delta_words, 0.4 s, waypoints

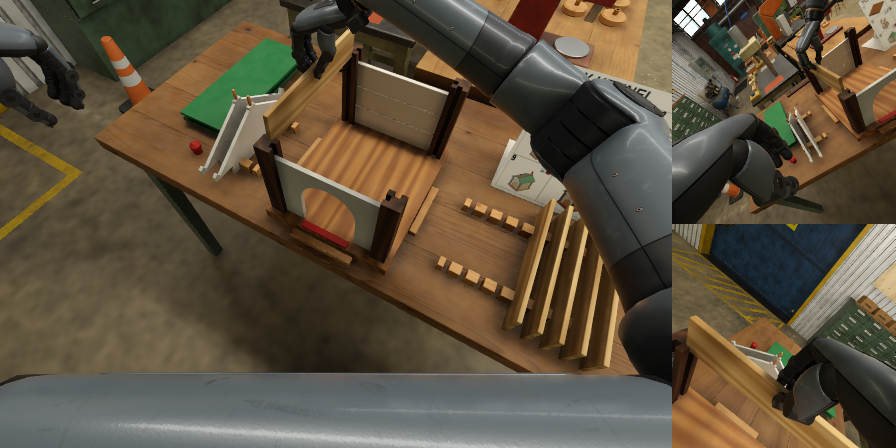R -45 394 571, -10 100 1, -90 -9 42, 3, tips 17 36 123, 24 56 124, 6 55 124, -13 54 121. L -381 305 360, 0 100 0, -42 0 -91, 22, tips 17 -27 124, 25 -66 125, 6 -66 124, -14 -66 121. Base. Head 0 60. Camera 685, 0 87 50, 100 0 0

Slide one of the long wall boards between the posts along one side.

R left 2 down 135 away 2 tipnear 2 tipright 3 close 3t505538480i498473485m500493497r501493497 L right 2 up 1 near 1 tipaway 0t500500500i500500500m500500500r500500500
